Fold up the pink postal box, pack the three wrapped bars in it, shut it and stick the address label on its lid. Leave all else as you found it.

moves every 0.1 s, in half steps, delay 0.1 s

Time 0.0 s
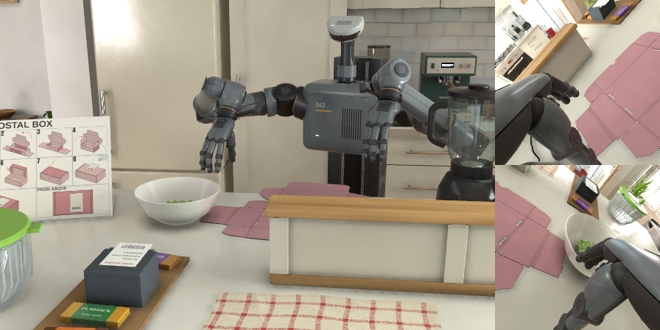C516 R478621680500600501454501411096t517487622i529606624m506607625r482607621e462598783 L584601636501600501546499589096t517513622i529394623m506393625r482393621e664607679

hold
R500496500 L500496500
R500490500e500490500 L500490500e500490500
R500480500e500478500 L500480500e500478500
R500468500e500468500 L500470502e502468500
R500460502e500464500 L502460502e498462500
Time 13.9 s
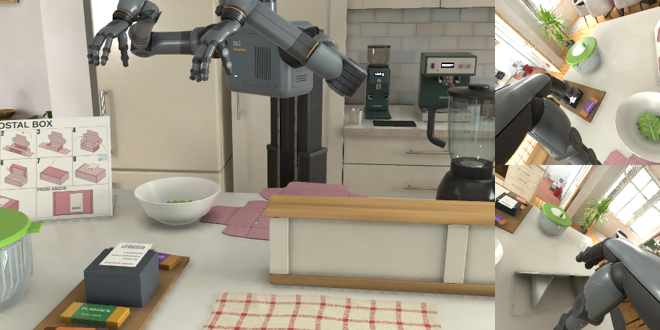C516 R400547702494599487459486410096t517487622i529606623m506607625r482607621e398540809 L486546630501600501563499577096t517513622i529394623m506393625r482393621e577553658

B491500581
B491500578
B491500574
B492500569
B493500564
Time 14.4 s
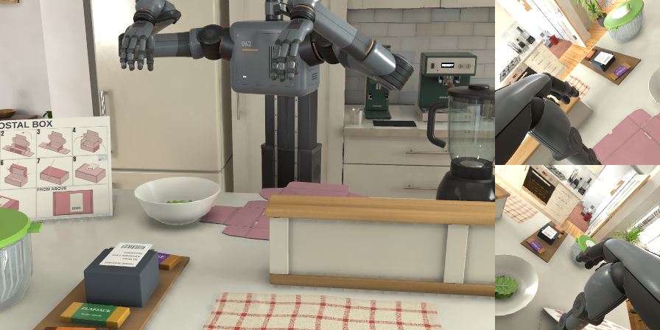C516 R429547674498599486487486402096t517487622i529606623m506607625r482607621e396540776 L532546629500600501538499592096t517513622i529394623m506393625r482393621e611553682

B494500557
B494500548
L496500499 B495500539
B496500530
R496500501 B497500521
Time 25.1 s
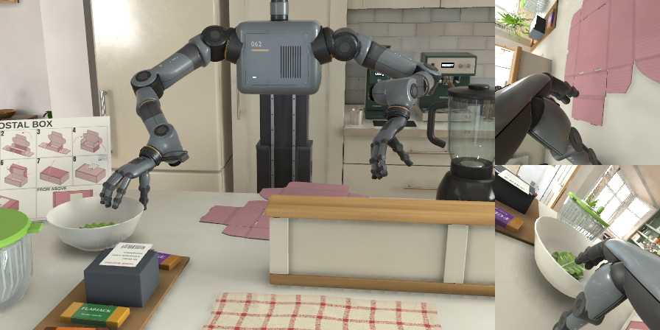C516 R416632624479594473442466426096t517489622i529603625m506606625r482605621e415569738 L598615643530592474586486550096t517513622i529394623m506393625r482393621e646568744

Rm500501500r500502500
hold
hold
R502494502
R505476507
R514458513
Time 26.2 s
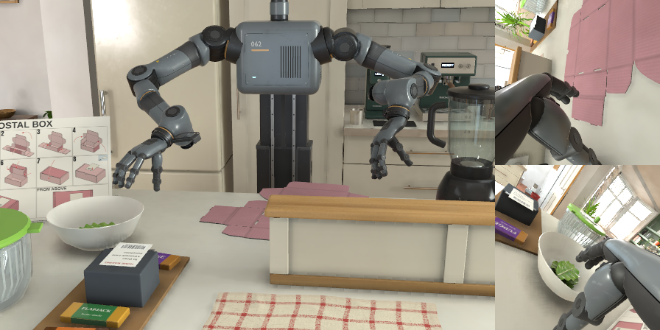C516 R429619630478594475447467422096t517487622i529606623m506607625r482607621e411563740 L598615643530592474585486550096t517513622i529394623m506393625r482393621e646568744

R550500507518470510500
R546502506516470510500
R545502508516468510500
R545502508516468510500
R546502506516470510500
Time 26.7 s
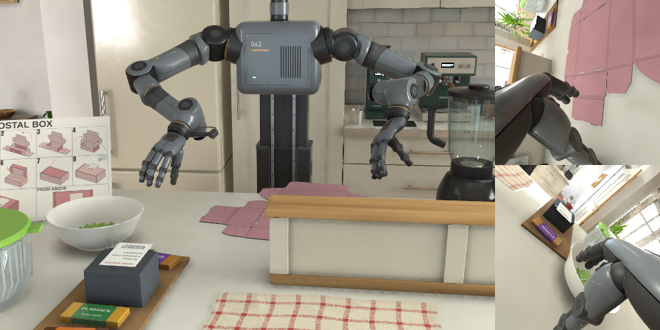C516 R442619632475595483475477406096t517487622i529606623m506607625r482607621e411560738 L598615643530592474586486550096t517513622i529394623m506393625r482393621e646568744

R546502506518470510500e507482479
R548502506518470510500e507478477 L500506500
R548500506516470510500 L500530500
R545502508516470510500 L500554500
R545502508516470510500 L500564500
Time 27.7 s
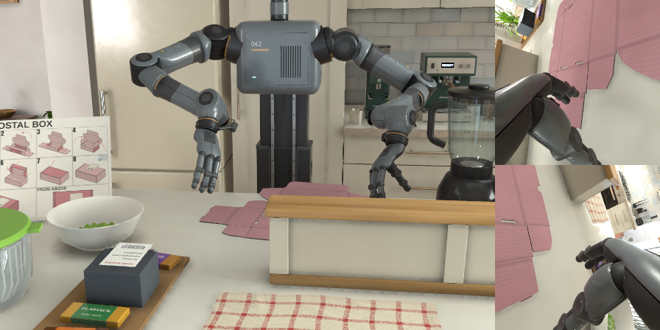C516 R467622636462592496534509406096t517487622i529606623m506607625r482607621e418555726 L598636643530592474585486550096t517513622i529394623m506393625r482393621e642576745

R516572503505490503500e521524486
R504574501502498500500 L500498502
R500546500
hold
hold
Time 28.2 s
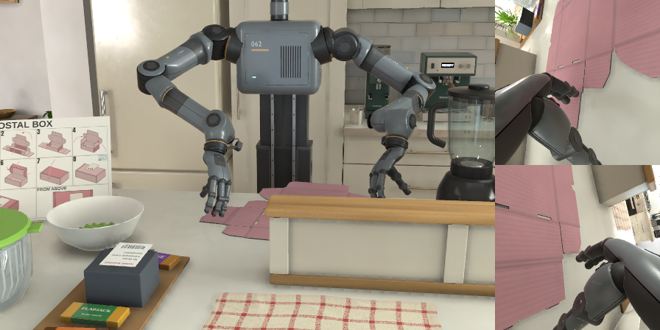C516 R470637637460592497540514409096t517487622i529606623m506607625r482607621e422560724 L598637643530592474586486550096t517513622i529394623m506393625r482393621e642576745

hold
hold
R498500500
hold
hold
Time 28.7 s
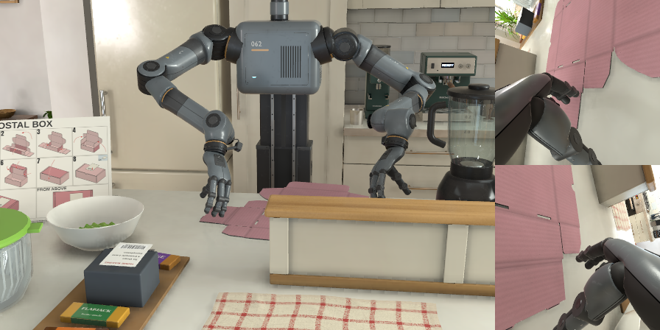C516 R470637637461592497539514409096t517487622i529606623m506607625r482607621e422560724 L598637643530592474586486550096t517513622i529394623m506393625r482393621e642576745

R500504502 L500504500
R498520502 L500520500
R496538499 L500536498
R498538498 L498536498
R500526498 L498528500
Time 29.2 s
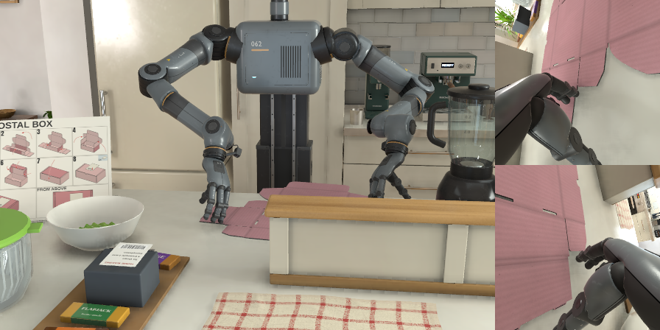C516 R470643637461592497539514409096t517487622i529606623m506607625r482607621e423563724 L598643643530592475585486550096t517513622i529394623m506393625r482393621e640579745

R500514500 L500514500
hold
hold
R500506500
R500506502 L500508502
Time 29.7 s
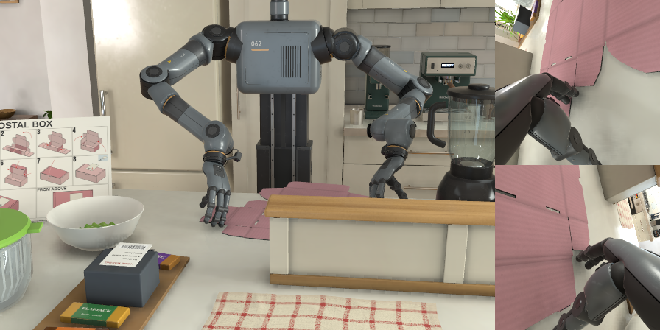C516 R470644637461592496539512409096t517487622i529606623m506607625r482607621e424564724 L598644643529592473586488550096t517513622i529394623m506393625r482393621e640579745

R496506507504498501500 L492506509503502497500
R491504514504496501500 L481504520503506497500
R478504524502494500500 L474504535502510498500
R467504530502494502500i500496501 L469504547502514498500
R460502534502494502500 L466504554503518497500
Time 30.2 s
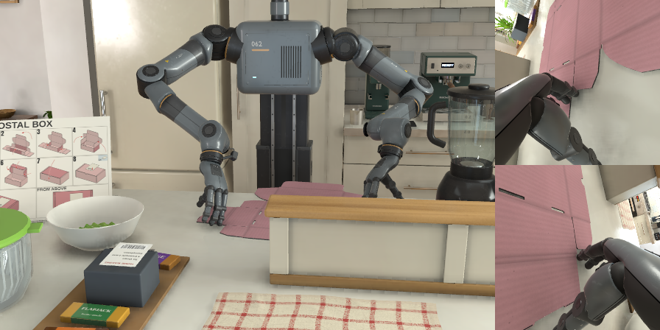C516 R466644641461592494543513410096t517487622i529609622m506607625r482607621e419563728 L593644649527592472589488545096t517513622i529394623m506393625r482393621e641578749

R457504538504492501500i499495502 L463504557501522496500
R457504536504492501500 L461504559502524498500
R457504536502494502500i499495502 L459504557502524498500
R457504538502494502500i499494502e470476534 L459504557502524498500e504492517
R457504538502492500500 L459504557504522499500e505494515
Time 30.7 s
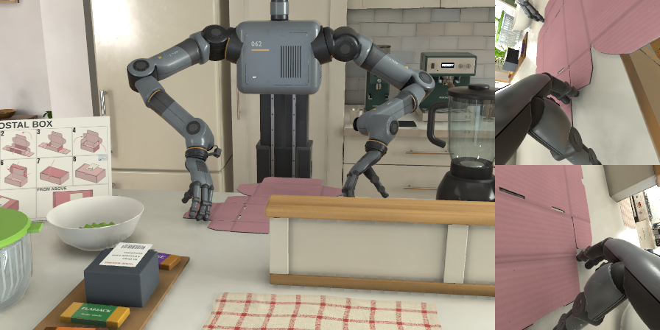C516 R455644650461592492549513413096t517487622i529607623m506607625r482607621e410558738 L582643663521592466596487525096t517513622i529394624m506393625r482393621e644575754

R460504534504492501500 L460504553504520499500
R465504529i500496501 L466504546504518499500
R478496518 L482496529504512499500
R489484506i500495501 L497484514502508498500
R496464499i500498501 L503464503
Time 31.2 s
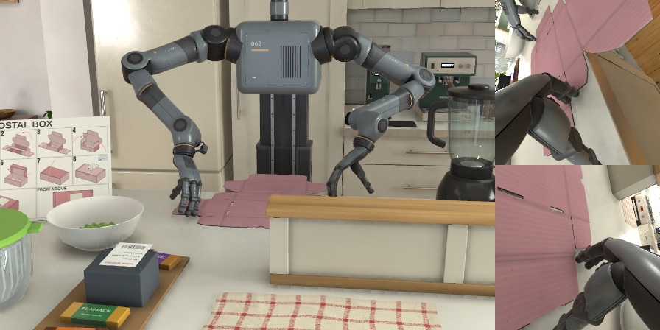C516 R448642656462592492551514415096t517487622i529602624m506607625r482607621e406554744 L576642673517592466598487512096t517513622i529394624m506393625r482393621e645571756

R502452498500498500500i500503500 L503452505502502500500
R522466503504488493500i500504499 L515464524513504505500
R542490505508478483500 L529484545523510509500
R550502505509476479500 L532494552526512514500e519434506
R551504503509476479500 L534498552528512514500e512450511
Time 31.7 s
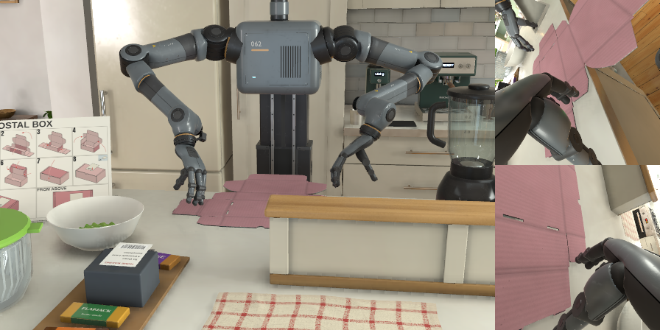C516 R457636657474596491565511425096t517487622i529603624m506607625r482607621e405548743 L581634683507598480600493503096t517513622i529394623m506393625r482393621e651556756

R551504503509476479500 L533500554530512515500e507470516
R548502504509474479500 L532502560528512514500e503484523
R548502504509474479500 L532512570523508517500e500494545
R550502505509476479500 L532522581516502522500
R550504505508476481500 L531532584507498522500
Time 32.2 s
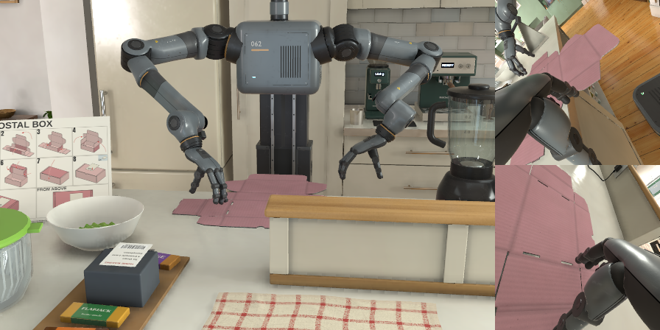C516 R470637658494600495581502442096t517487622i529603624m506607625r482607621e408542735 L588636700491600499600509496096t517513622i529394623m506393625r482393621e651552767

R546502504508478481500e522492464 L527538586504496519500
R528500502505486487500e512494480 L525542585502494519500
L522538578502494519500
L512522550501496513500
hold
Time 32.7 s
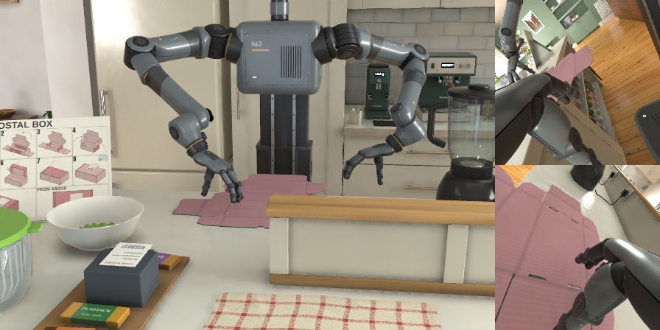C516 R477638658503600498587496451096t517487622i529603624m506607625r482607621e411541730 L593645721474596499596526501096t517513622i529394623m506393625r482393621e646555787

L502502500
hold
hold
hold
hold
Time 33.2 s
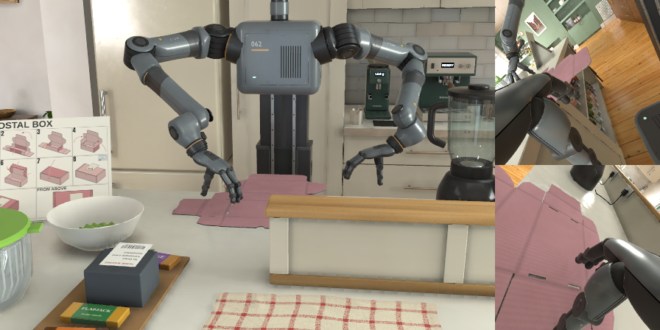C516 R477638658503600498587497451096t517487622i529603624m506607625r482607621e411541730 L594646721474596500596526501096t517513622i529394623m506393625r482393621e646555787

R501500504
R502500502
hold
hold
hold
Lt505497501i500498499m500499500
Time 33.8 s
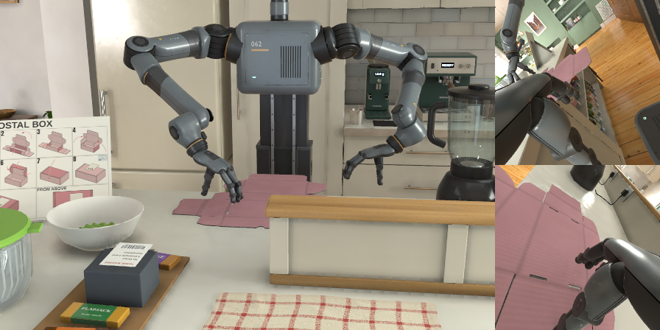C516 R477638659503600498587497451096t517487622i529603624m506607625r482607621e411541730 L594646721474597500597526501096t517513622i529394623m506393625r482393621e646555787

Lt534477502i501491496m500492499r500497499
Lt557446490i503475485m500480496r499488495
Lt555419470i504466476m500466486r498476488
Lt519409454i503471477m500468483r497473484
Lt489431460i502483484m500479486r497475482
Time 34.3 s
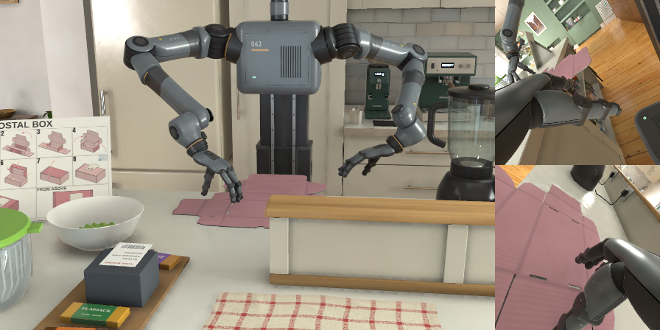C516 R477638659503600498587496451096t517487622i529603624m506607625r482607621e411541730 L594646721474597500597526501058t583437598i532365605m506361614r480371611e646555787

Lt480462478m500489491
Lt484485492i500497496m500493494r499492492
Lm500494495r500497496
R499514494 L498524500500500502500t494497499r500498497
R499540485500498500500 L495564497500498508500r500500499
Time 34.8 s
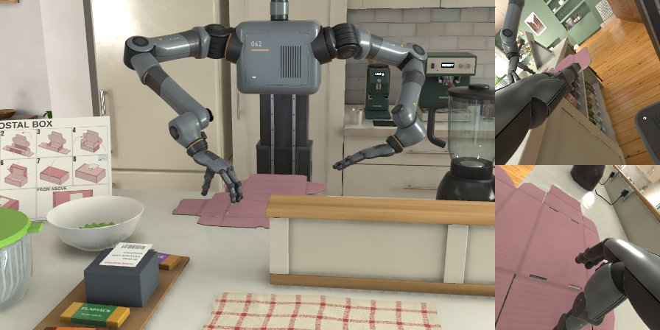C516 R477639658503600498587496451096t517487622i529603624m506607625r482607621e412542730 L593648721473596500596527501028t560398574i533360600m506347602r478356597e646557787

R499550484500496500500 L493592496499498512500m500498498
R501542488 L491600496499498514500e475580474
R499526496 L473584500499498512500
R497516503 L445554507501500506500m500500499
Rt499503501 L421526507502500502500m500501501
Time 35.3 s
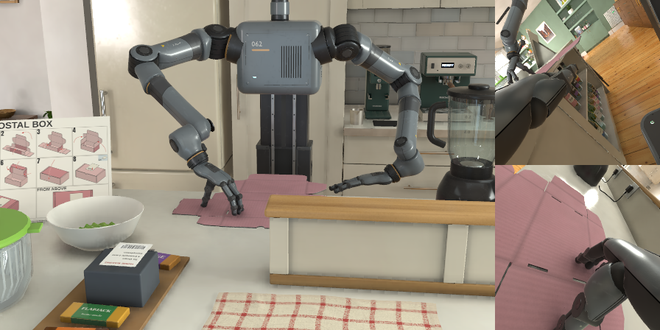C516 R477646656503600498588496452096t518484621i529603624m506607624r482607621e415548727 L586670721463593499593537502027t557397574i533360600m506345600r478356597e639576781

Rt499504501 L411506505m500502502
L408498507m500501501
Rt499505501 L408498509
L429498505
Rt498506502 L467498499
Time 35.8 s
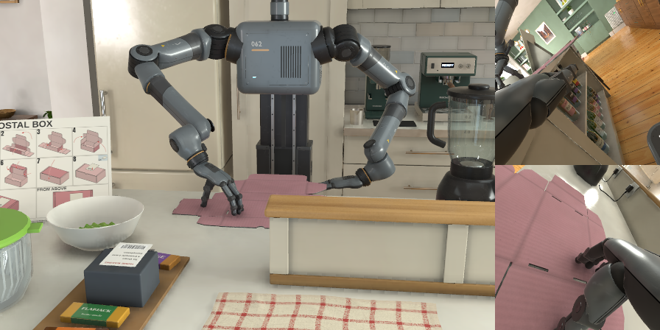C516 R477646656503600498588497452096t517485621i529603624m506608624r482607621e415548727 L563671723463593499593537502027t557397574i533360600m506347601r478356597e635581781

Lr500501501
Rm500498501 L500500498r500499500
Rt498506502m500498501
hold
Rt499507502m500498501
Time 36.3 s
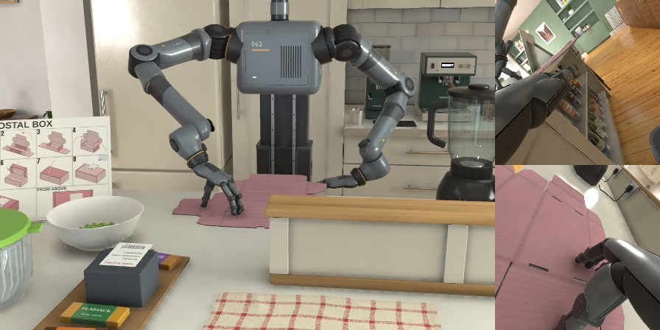C516 R477646656503600498588497452096t517486621i529603624m506608624r482607621e415548727 L562671723463593499593537502027t557397574i533360600m506347601r478355597e635581781

L499500496r500501500
Rm500497501 L499500496500500500500r500501500
Rt499507502
hold
Rt499508502 Lr500500501
Lr500501501
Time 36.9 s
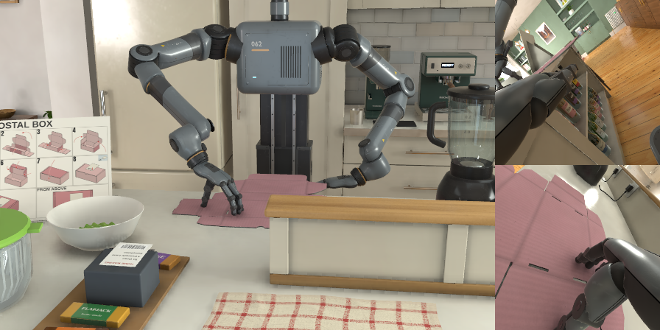C516 R477646656503600498588497452096t517486621i529604624m506608624r482607621e415548727 L562671723463593499593537502027t557397574i533360600m506347601r478356597e635581781

Rm500496501 Lr500500501
Lr500500499
Rt499509502
hold
Rt499510502m500495501 Lr500501500
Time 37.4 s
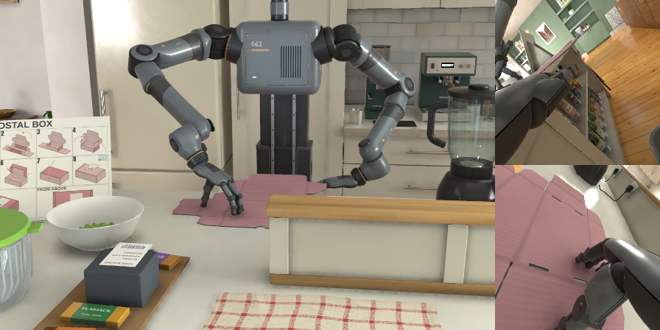C516 R477646656503600498588497452096t517486621i529604624m506608624r482607621e415548727 L562671723463593499593537502027t557397574i533360600m506347601r478358600e635581781

Lr500501500
Lr500501500
Rt499508501i500502499m500494501 Lr499496494
Rt498506501
Rt498505500
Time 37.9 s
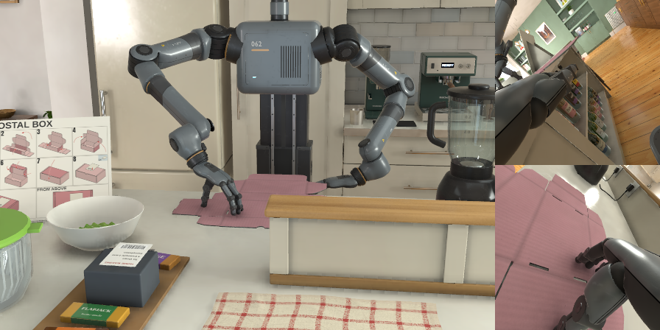C516 R477646656502600498588498452096t517487621i529602625m506608624r482607621e415548727 L562671723463593499593537502027t557397574i533360600m506347601r479359602e635581781

hold
Rm500494502
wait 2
Lr500501500
Lr500497496
Rt499505501
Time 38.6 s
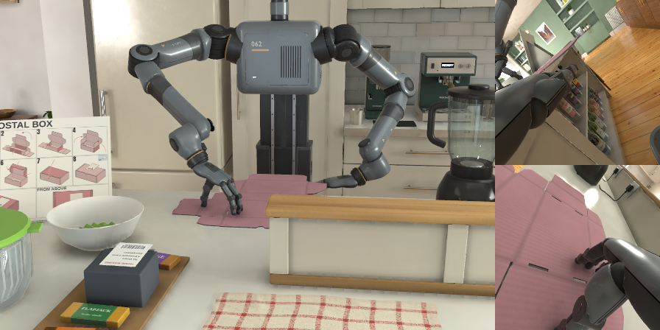C516 R477646656502600498588497452096t517487621i529602625m506607625r482607621e415548727 L562671723463593499593537502027t557397574i533360600m506347601r479361603e635581781

Rm500495501
hold
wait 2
R498518502 L499460494
R498520502m500496500 L498420491e532452505
L496406489
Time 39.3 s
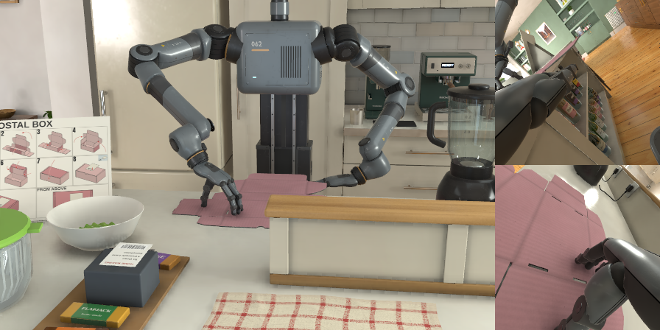C516 R477646656502600498588497452096t517487621i529602625m506606625r482607621e415548727 L562664723463593499593537502027t557397574i533360600m506347601r478359601e638576782

L496408483500502502500r500496495
L494412472499504504500r500496494
Ri500505498 L492416459501506504500r500496494
Rt499505501 L493420447502506502500r500496494
Ri501506498m500496502 L491424439500506500500r500496493
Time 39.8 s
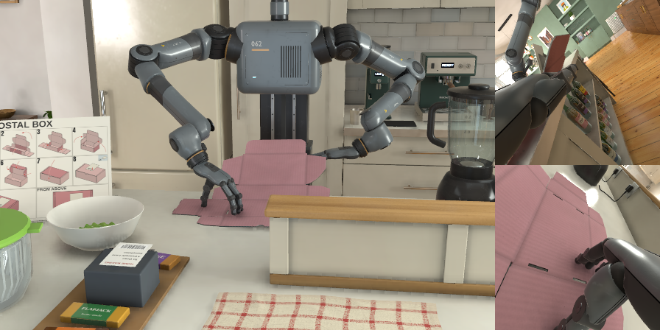C516 R477646656503600498588497452096t517487621i529602625m506607624r482607621e415548727 L561640716461592500592539499027t557397574i533360600m506347601r478358600e644568778

Ri501506498 L490428430500506500500r500496493
L490434424500504498500r499496492e512500433
Ri500501500 L489444418500500490500
Rm500497501 L490450414501494484500r500497493
Ri500498501 L490454414500490482500r500498495
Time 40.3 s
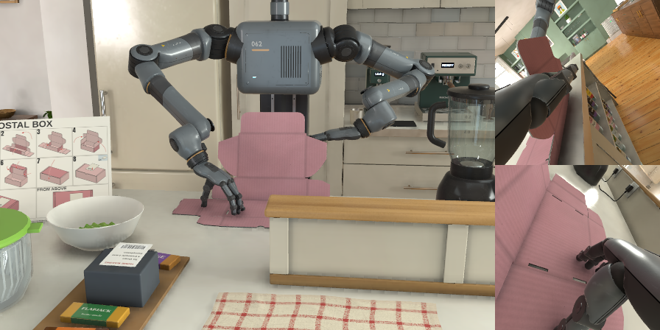C516 R477646656502600498588497452096t517487621i529607623m506606625r482607621e415548727 L559622697467594501594533496027t557397574i533360600m506347601r478356595e648566759

L491462427500490482500r500498496
L497494485498496498500r500499498
L504530546499504514500r500499499
R499520504 L508548575500508520500
L508552577502508519500r500500501
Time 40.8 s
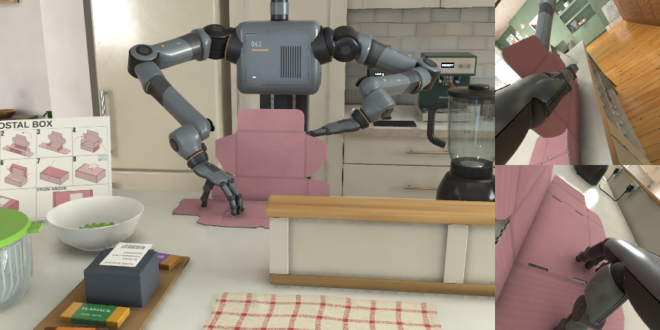C516 R477646655502600498588497452096t517487621i529606624m506607625r482607621e415548727 L559620694469595500595531498027t557397574i533360600m506347601r478354591e648567762

L507560573501502513500r500500502
R497516503500500498500 L508568569501498504500r500501503e491494561
R488494508500508498500m500498501 L508572567502494500500e492488556
R479474512500518498500 L507568561500492498500r500501502
R471472512498526498500t500500501m500499500 L504540540r500502504
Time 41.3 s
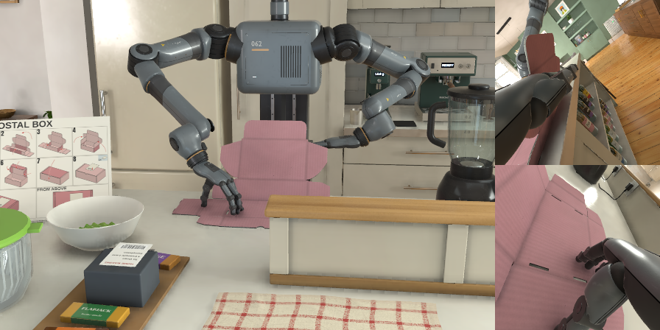C516 R475645656502600498585498448096t516491622i529606624m506605625r482607621e412544729 L561637714461592500592539499027t557397574i533360600m506347601r478355594e645566779

R466488517500532498500t501497500m500502499
R465498519500534498500t501496500 Lr500501502
R464502517500534498500 L500500498
R462502514500534498500
R462500514500534500500
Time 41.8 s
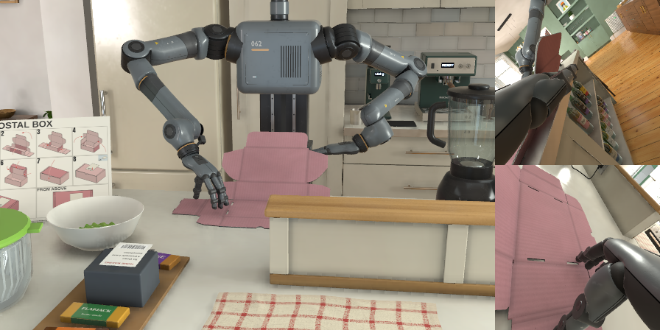C516 R466642661502600498566497425096t517487622i529606624m506607625r482607621e405548743 L561640717462593500593538500027t557397574i533360600m506347601r478356597e644566780

R462500516498536500500
R460500516498536500500
R462502516500534500500
R464508513500532500500
R476526507500522500500
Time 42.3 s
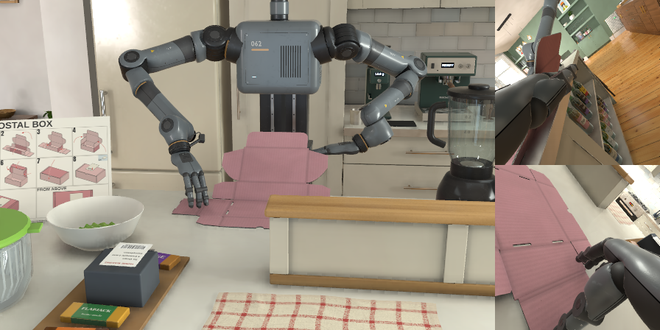C516 R455642665501600497537497407096t517487622i529606624m506607625r482607621e402556757 L561640717462593500593538500027t557397574i533360600m506347601r478356597e644566780

R489540504500510500500e507528506
R498530502e507520497
Re502508500
R499516504500500500500
Rt501502501
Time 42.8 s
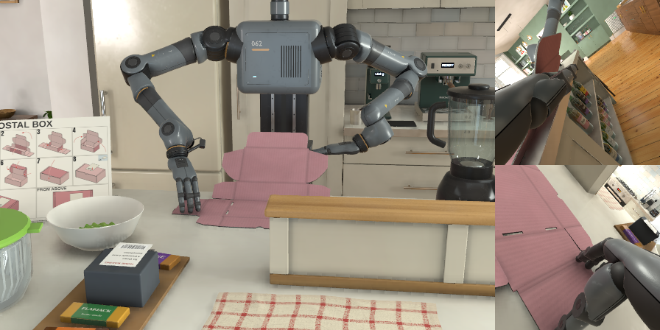C516 R453646665501600497530497405096t516486621i529606624m506607624r482607621e403559758 L562640717462593499593538500027t557397574i533360600m506347601r478356597e644566780

hold
Rt501503501 L497496493
R498520502t502503501m500500501 L496472471500502500500
R498522502502500498500 L496446444500506498500
L494436431502508498500
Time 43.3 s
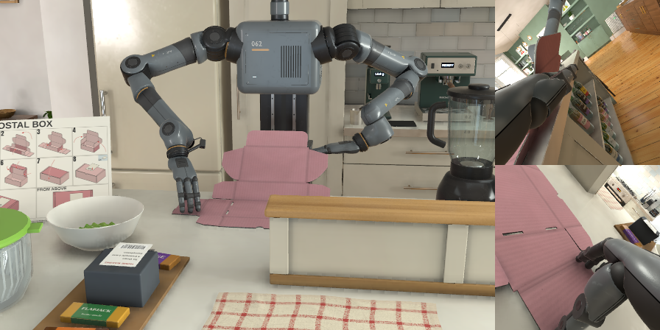C516 R453646665500600497530497405096t516485621i529606624m506607624r482607621e403559757 L561636713462593500593538499027t557397574i533360600m506347601r478356597e646566776

Rt502504502 L493436427502506498500
L492440425500500492500
L492448423499496484500
R498522502t502505502 L491456420500492480500
L489464418500492480500
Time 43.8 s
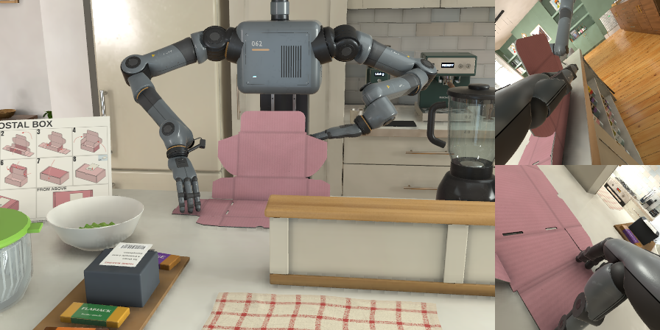C516 R453646665501600497530497405096t516486621i529606624m506607625r482607621e403559758 L560620694471596501596529497027t557397574i533360600m506347601r478356597e648565757

L486480413500494482500r500500499
Rt503505502 L485498411499498484500
L484514413499500484500
Rm500501500 L485524419500500482500r500501501
Rt503506502 L487534428500498480500r500501501
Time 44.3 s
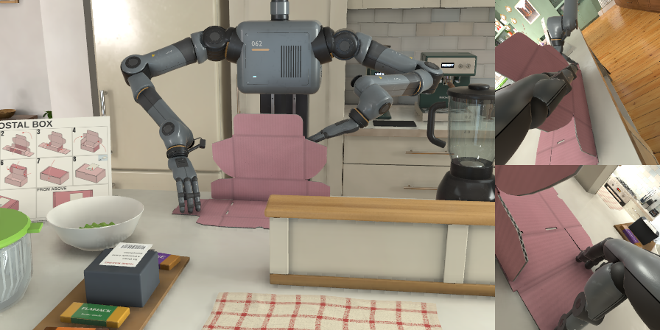C516 R453646665501600497530497405096t517486621i529606624m506607625r482607621e403559758 L558618671489599500599511500027t557397574i533360600m506347601r478355596e643568733

L488544434500498480500
L490548443498500479500
L490548453499500477500
Rt503507502 L492548463500498480500
L492544472499500485500
